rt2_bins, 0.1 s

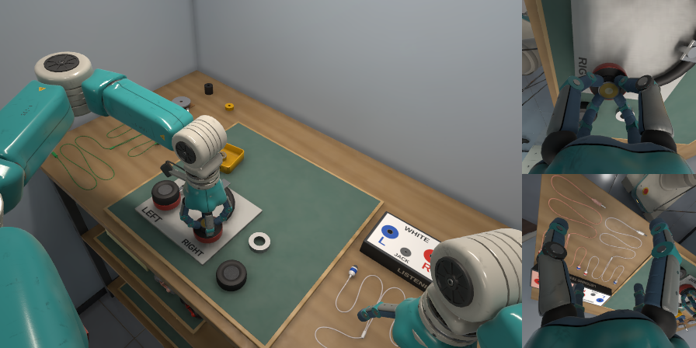R 457 -155 977, 0 0 -100, 0 100 0, 126, tips 0 -73 123, 72 0 123, 0 72 123, -72 0 123. L 393 260 859, 0 0 -100, 33 94 0, 25, tips 0 19 123, 20 0 123, 0 -19 123, -19 0 123. Base. Camera 196 -171 1458, 43 57 -70, 82 -57 5

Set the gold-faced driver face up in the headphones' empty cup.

0 128 128 128 128 128 128 0 128 128 128 128 128 128 128 128 128 128 128 128 128 128 128 128 128 128 198 128 129 128 129 128 128 128 127 128 127 128 128 128 128 128
